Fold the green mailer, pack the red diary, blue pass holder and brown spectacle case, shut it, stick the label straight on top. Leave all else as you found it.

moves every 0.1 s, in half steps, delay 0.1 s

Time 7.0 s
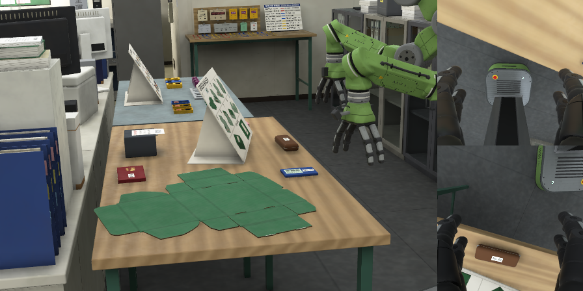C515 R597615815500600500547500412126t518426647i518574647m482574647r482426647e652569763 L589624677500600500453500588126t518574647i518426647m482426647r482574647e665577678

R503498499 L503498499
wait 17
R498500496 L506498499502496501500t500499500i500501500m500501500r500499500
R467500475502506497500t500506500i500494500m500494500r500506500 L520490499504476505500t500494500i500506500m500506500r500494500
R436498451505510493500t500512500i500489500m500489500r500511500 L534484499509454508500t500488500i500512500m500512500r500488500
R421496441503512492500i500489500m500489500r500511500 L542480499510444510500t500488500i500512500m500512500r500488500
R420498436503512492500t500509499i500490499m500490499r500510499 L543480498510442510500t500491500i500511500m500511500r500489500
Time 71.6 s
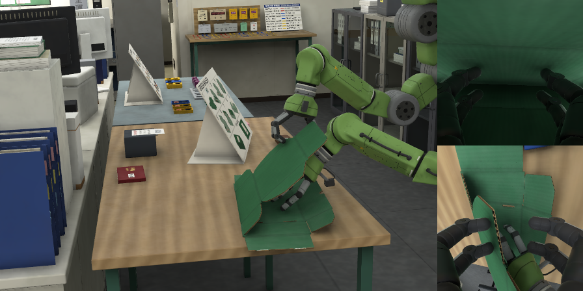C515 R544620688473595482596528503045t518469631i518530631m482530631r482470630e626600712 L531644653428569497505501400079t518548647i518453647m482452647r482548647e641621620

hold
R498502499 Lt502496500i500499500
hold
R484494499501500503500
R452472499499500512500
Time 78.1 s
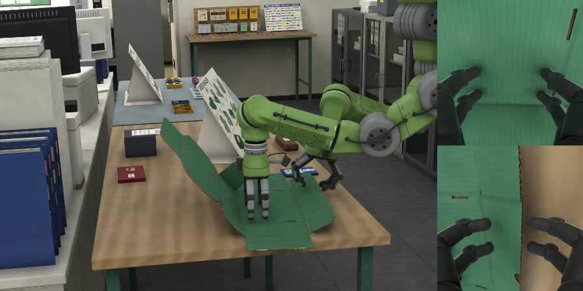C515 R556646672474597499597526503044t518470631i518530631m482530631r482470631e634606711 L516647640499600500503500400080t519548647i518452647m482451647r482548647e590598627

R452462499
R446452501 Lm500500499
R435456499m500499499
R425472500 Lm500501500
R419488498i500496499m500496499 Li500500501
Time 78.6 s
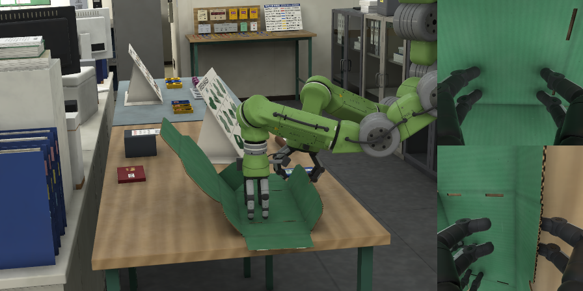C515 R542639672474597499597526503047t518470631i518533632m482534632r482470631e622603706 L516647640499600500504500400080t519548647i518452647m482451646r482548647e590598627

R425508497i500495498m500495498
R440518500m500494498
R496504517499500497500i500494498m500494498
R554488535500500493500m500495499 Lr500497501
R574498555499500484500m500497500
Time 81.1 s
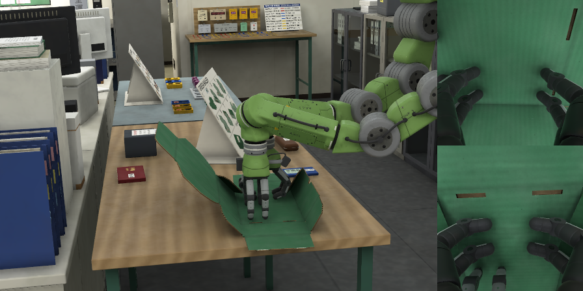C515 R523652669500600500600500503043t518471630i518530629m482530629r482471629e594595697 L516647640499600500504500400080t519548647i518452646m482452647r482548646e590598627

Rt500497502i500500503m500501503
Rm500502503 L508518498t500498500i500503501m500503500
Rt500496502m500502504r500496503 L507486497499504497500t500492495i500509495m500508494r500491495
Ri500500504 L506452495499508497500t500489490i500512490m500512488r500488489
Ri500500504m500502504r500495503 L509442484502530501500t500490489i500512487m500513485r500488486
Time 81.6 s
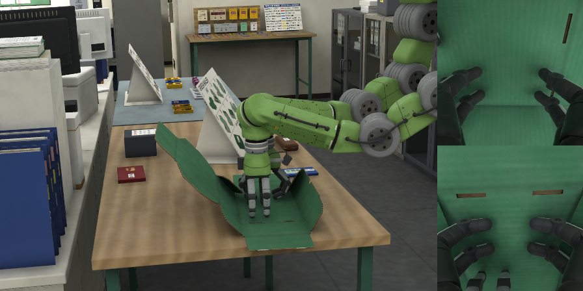C515 R523652669500600500600500503044t518471630i518531629m482530629r482471629e594595697 L517645640500600500502500400069t519543644i518458645m482458644r482542645e591598626

Rt500496502r500495503 L518464474503552502500t500490489i500508490m500508491r500492490
Rm500502504r500494503 L523482467503564502500t500491498i500507500m500507501r500493501
Rt500497502i500500504 L521484466502566504500t500503504i500500498m500500498r500500498
Rr500494503 L521486466502566501500t499503501i500502496m500501497r500499496
L522486464502566501500t499502497i500500495r500500495
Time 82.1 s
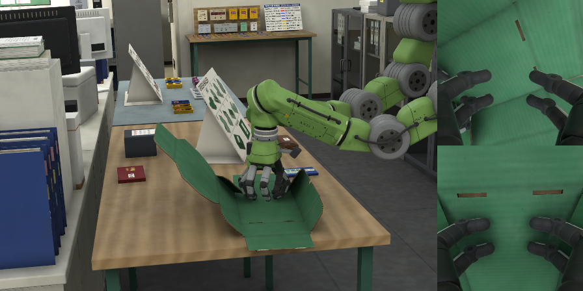C515 R523652669500600500600500503046t518469631i518531630m482530630r482471630e594595697 L522636633497600503453501412049t519533638i518469635m482470634r482531635e595598623

Rm500503504r500494503 L522486464502568501500t500496493i500501497
Rr500493503 L521488466502568501500t500490494i500510496m500511496r500490496
L521488466503566502500t500499497i500500499m500499500r500500499
L522488464503566502500t500498500i500505499m500504499r500495499
Rt500499502 L523488463502562501500t500503501i500495502m500495502r500505502
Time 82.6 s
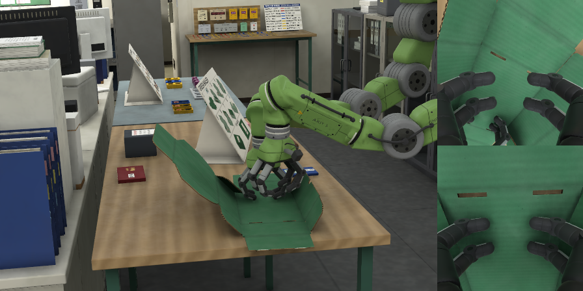C515 R523651669500600500600500503046t518469631i518531630m482530631r482470631e594595697 L529632624498600507410501456039t518529630i518474629m482474629r482526629e601597618

Rt500499501 L527492458502556501500t500501500
Rm500504503 L533500448502542501500i500496501
Rt500499501i500499503r500493502 L539510437500530500500m500498500
L544518426500516500500
L547526421
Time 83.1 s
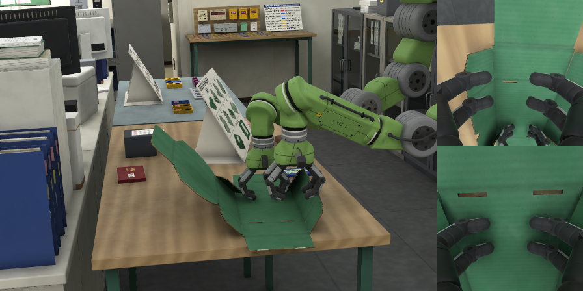C515 R523651669500600500600500503046t518469631i518531631m482530631r482470631e594595697 L538631610499600509400499495045t518531630i518470631m482470631r482530631e609594613

L541538429
L532550449
Rt500500501 L515560489
L496560527
Rt500501500 L468540546
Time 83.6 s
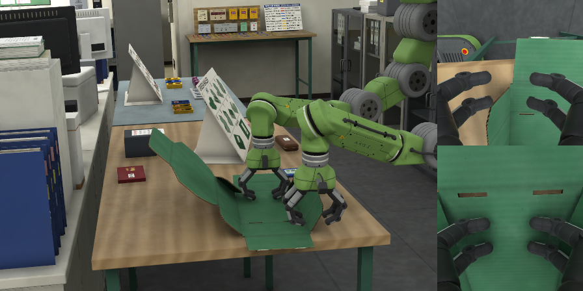C515 R523651669500600500600500503046t518469631i518531631m482530631r482469631e594595697 L547643598499600509400500496045t518531630i518469631m482470630r482530631e619601609

Rm500504503 L444516549
L422500546500500500500
Rr500495502 L413492545
Rm500505503 L429490558
Ri500498503 L455494576m500502500
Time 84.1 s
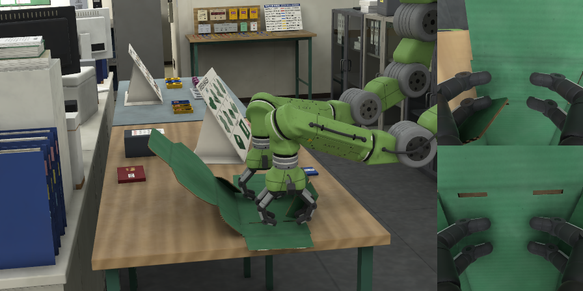C515 R523651668500600500600500503046t518470631i518531631m482530631r482469631e594594697 L530646611500600509400501496045t518531630i518469631m482468631r482530631e606600612

Rr500496503 L481504584
L501514580m500502500
Rt500499500 L515524559
L518522530m500501500
L500498486
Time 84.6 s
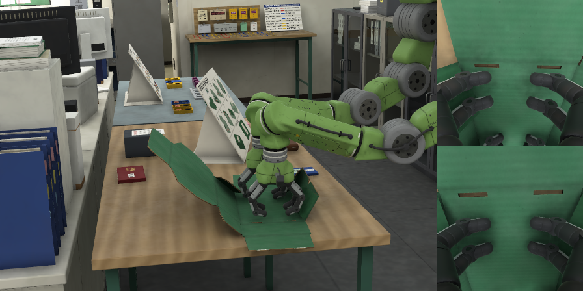C515 R523651668500600500600500503046t518470631i518532631m482531631r482469631e594594697 L528649630500600508400500496045t518531630i518469631m482470631r482530631e602600619

L481472446
L479470418
Rt500501500i500497503 L485482405m500499500
Rr500497503 L486494401
L480500402
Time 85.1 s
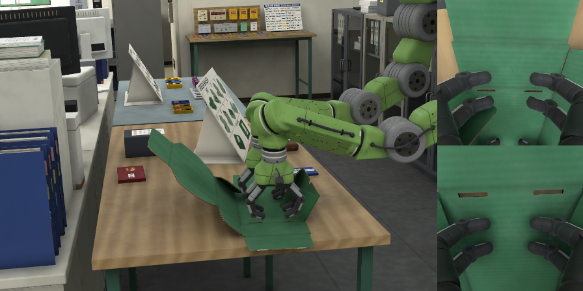C515 R523651668500600500600500503046t518469631i518531631m482531631r482469631e594594697 L525644613500600509400500496045t518531630i518469631m482471631r482530631e600598614

L472504410m500499500
Rr500497502 L467506424
L477506455
Rm500504503
Ri500496502
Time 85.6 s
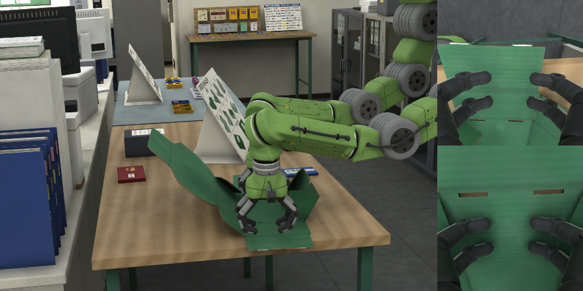C515 R523651668500600500600500503046t518470631i518531631m482531631r482469631e594594697 L519644594500600509400500496045t518531630i518469631m482470631r482530631e593593605

L499500502
L493500500
L463506494
L432512490
Rm500504503r500498502 L421512502
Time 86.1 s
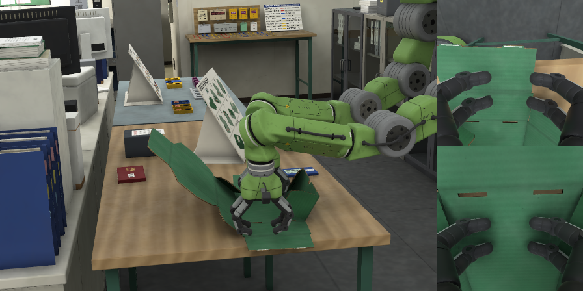C515 R523651668500600500600500503045t518470631i518531630m482531631r482469631e594595697 L514645593500600509400500496045t518531630i518469631m482470631r482530631e591591604

L433510524
Rt500499500 L469506549
Rm500503503 L509502564
L550500554
L576498538
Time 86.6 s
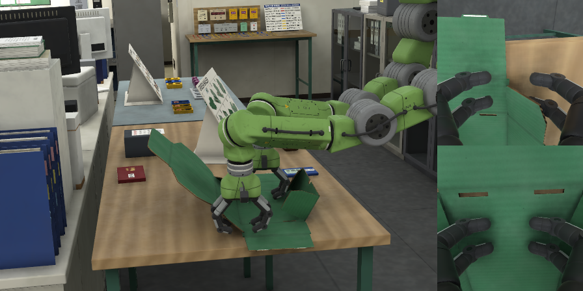C515 R522651668500600500600500503045t518470631i518531630m482531630r482469630e594594697 L506647603500600509400500496045t518531630i518469631m482470631r482531631e581585607

Rm500502503 L584496536
L575496549r500498499
L550498568
L523500584r500497499
L499510582
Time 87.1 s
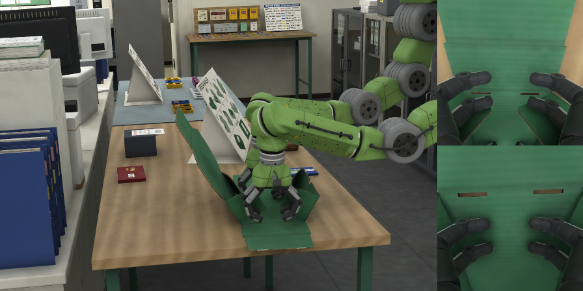C515 R523651668500600500600500503045t518469631i518530630m482531630r482469630e594594697 L524645617498600508400499496045t518531630i518469631m482470631r482531630e599598614

L486520570
Rt500500499 L474524548
Ri500498502 L475520522
L500496483
Rt500500501r500499502 L525470447
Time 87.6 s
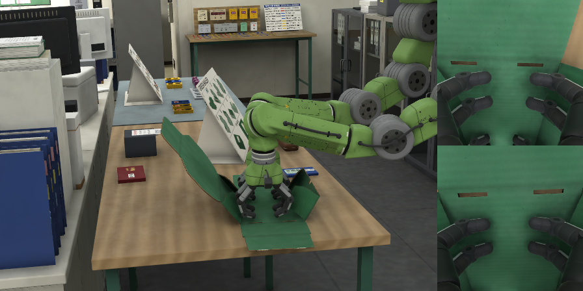C515 R523651668500600499600500503045t518469630i518530630m482531630r482469630e594594697 L520649630500600508400500496045t518531630i518469631m482470631r482529630e596598620

L528466420
L519472409r500501501
L514470405
Ri500499502m500502503 L512462411498502499500t500496500i500503500m500503500r500498500
L511460430498510499500t500497500i500503499m500503499r500497499
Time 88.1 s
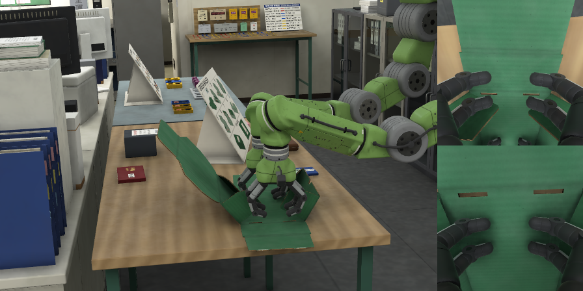C515 R523651668500600500600500503045t518469631i518530630m482531630r482469630e594594697 L526640608499600509400499496045t518531630i518469631m482470631r482530631e601597612

L508458452497520501500t500491497i500513495m500512495r500487495
L505462482495534504500t500499500i500501500m500501500r500499500
L502466508491548506500t500494498i500510497m500510497r500491497
L499468523491554506500t500502502i500497503m500497503r500504503
Rt500501499 L498468528491556506500r500503502
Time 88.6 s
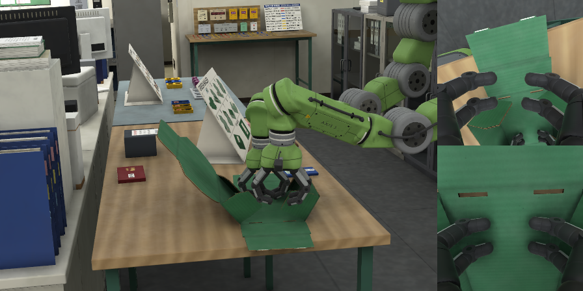C515 R523651668500600500600500503045t518469631i518530630m482531630r482469630e594595697 L528629602497600505403496526029t518524629i518478628m482478628r482522628e602591609

L497470529491558506500i500495502
Ri500499503 L495470528493558507500
Rm500501503 L488476528494558505500
Rt500499501 L479480527496558502500
L463488526498558496500
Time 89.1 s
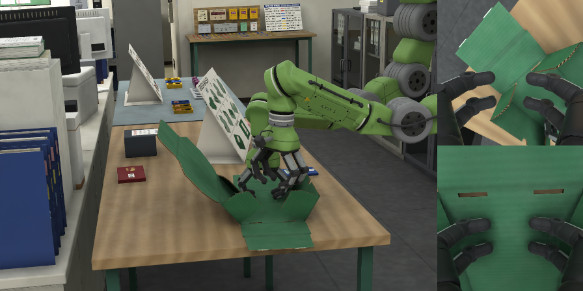C515 R523651668500600499600500503044t518470630i518530630m482531630r482469630e594594697 L527622609493600500427495569036t518526631i518474630m482474631r482526631e603586613

Ri500500503 L447494527500558493500
L441498525500556493500
L439498526503556492500
Rr500500502 L439498526503558492500
L444496525502554494500
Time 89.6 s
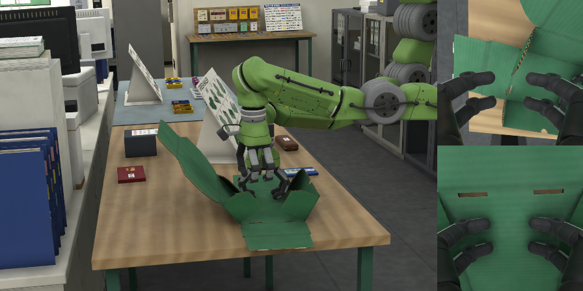C515 R523651668500600500600500503045t518469631i518530630m482531630r482469631e594595697 L513620617501600503478498598036t518526631i518474630m482474631r482526631e589575615

L465498515501534496500
Ri500500503 L487500505
hold
Rm500500503
hold
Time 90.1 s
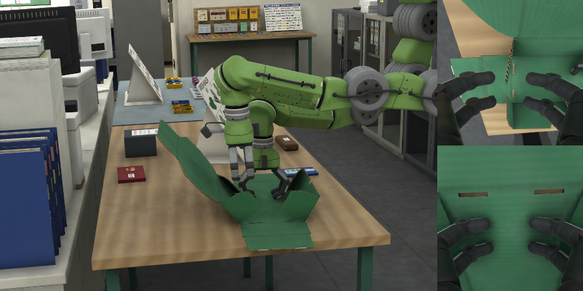C515 R523651668500600500600500503045t518469631i518531630m482531630r482469631e594595697 L507620619505600502499498600036t518526631i518474630m482474631r482526631e580567617

hold
L499502497
L501502496
hold
Rr500499502
hold
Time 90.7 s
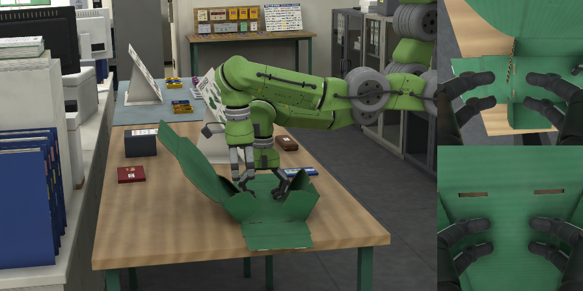C515 R523651668500600499600500503045t518469631i518531630m482531631r482469631e594595697 L507620619505600502499498600036t518526631i518474630m482474631r482526631e580567617

Rm500499503
L500516500501500503500
Rt500501499 L501544498499500504500
Ri500501503 L501562498498500506500t500493500i500505500m500505500r500495500
Ri500501503 L500560500500500507500
Rt500500501 L500548500501500506500i500505500m500505500r500495500
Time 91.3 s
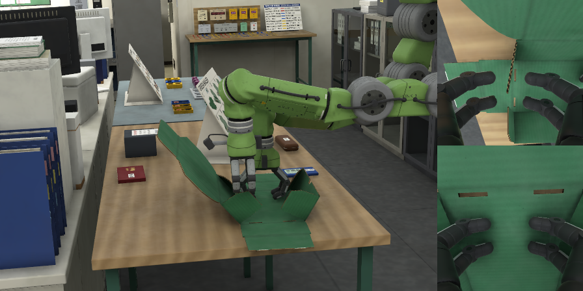C515 R523651668500600499600500503044t518470630i518530630m482531631r482469631e594595697 L507629619501600502499498600031t518523631i518476630m482476631r482524631e582573617

Rt500499501 L498528499i500505500m500505500r500495500
L498514499t500499500i500505500m500505500r500495500
L498508499t500499500i500505500m500505500r500495500
L500508500t500498500i500505500m500505500r500495500
L499508502t500497500i500505500m500505500r500495500
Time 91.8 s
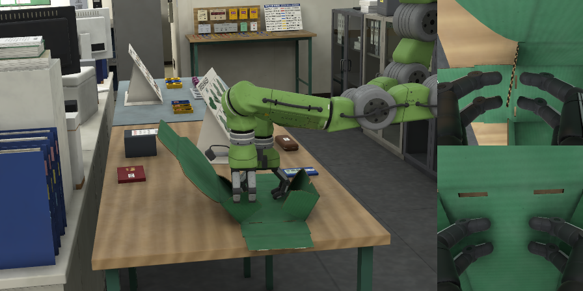C515 R523651668500600499600500503045t518469631i518530630m482531631r482469631e594594697 L507635619499600502499498600019t518518631i518483630m482483631r482517631e584578617

L499508502t500496500i500505500m500505500r500495500
Rm500499503 L499506502t500496500i500505500m500505500r500495500
L500506500t500496500i500505500m500505500r500495500
L500506500t500496500i500505500m500505500r500495500
Ri500502503 L500506500t500496500i500505500m500505500r500495500
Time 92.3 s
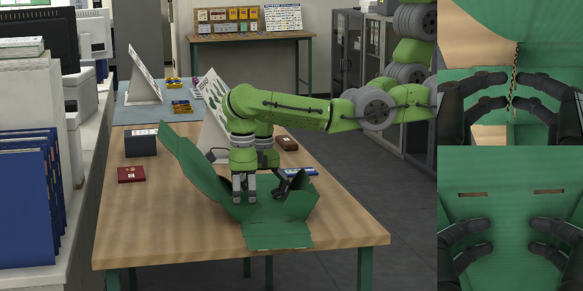C515 R523651668500600499600500503045t518469631i518530630m482531631r482469631e594594697 L507636619499600502499498600007t518513631i518490631m482490631r482510631e584579617

Rr500500502 L499508502t500495500i500505500m500505500r500495500
Lt500498498i500504498m500505497r500495497
Lt500492494i500512492m500515490r500487491
Lt500487490i500519484m500522482r500479483
Lt500486490i500520484m500524481r500477482
